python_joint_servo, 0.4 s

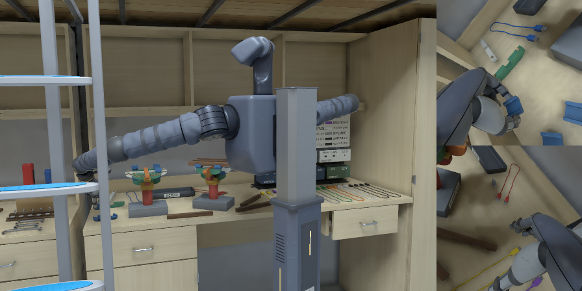R joints 15 101 -35 128 88 -35 23, 383 -326 156, -18 20 -96, 96 26 -12, 96, tips 15 -12 123, 21 106 124, 4 106 125, -13 107 122, -28 104 102. L joints 66 51 -78 46 117 -51 -61, 642 445 53, 0 0 -100, -78 62 -1, 14, tips 14 -26 125, 15 -67 126, 6 -43 68, -9 -41 61, -21 -40 55. Torso joints 678. Base. Camera -918 893 478, 81 -58 -11, -58 -81 -2
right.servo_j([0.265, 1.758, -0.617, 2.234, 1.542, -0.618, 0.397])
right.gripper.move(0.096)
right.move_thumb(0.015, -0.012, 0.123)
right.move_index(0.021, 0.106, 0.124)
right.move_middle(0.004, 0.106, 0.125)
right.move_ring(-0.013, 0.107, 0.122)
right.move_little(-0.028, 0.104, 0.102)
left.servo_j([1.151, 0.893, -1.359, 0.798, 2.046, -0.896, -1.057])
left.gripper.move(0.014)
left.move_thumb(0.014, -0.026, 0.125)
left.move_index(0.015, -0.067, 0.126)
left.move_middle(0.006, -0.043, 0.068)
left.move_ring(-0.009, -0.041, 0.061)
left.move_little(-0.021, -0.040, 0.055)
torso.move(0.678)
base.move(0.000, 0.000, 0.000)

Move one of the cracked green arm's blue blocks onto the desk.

right.servo_j([0.264, 1.757, -0.616, 2.233, 1.541, -0.619, 0.398])
left.servo_j([1.134, 0.882, -1.353, 0.781, 2.048, -0.883, -1.065])
left.gripper.move(0.000)
left.move_thumb(0.014, -0.032, 0.124)
left.move_index(0.016, -0.061, 0.125)
left.move_ring(-0.010, -0.041, 0.061)
left.move_little(-0.021, -0.040, 0.056)
